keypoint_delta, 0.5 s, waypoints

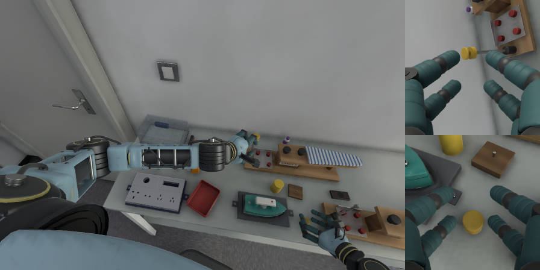R 399 721 166, -22 58 78, 96 0 27, 35, tips 18 -26 131, 19 26 131, -19 25 131, -19 -26 131. L 160 513 356, 62 57 54, -29 80 -52, 25, tips 19 21 131, 19 -21 131, -19 -21 131, -19 21 131. Base. Head 23 52. Camera 1568, 0 79 62, 100 0 0

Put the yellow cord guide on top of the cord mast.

R499514503511501503488501496t500508500i500494500m500494500r500506500 L500500500498503498501496502t500500500i500500500m500500500r500500500 B500500500
